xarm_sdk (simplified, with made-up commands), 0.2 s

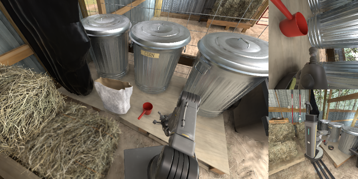R 514 -127 155, 96 16 -22, 22 -1 98, 40. Base. Head -6 48. Camera 18 144 1037, 66 -7 -74, -10 -99 0
arm.set_servo_cartesian([514.4, -127.2, 154.9, 102.6, -2.4, 98.8])
arm.set_gripper_position(850)
base.move(0.0, 0.0, 0.0)
head.move(-5.8, 48.1)

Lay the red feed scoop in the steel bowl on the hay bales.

arm.set_servo_cartesian([522.4, -96.7, 143.1, 96.6, -8.8, 100.3])
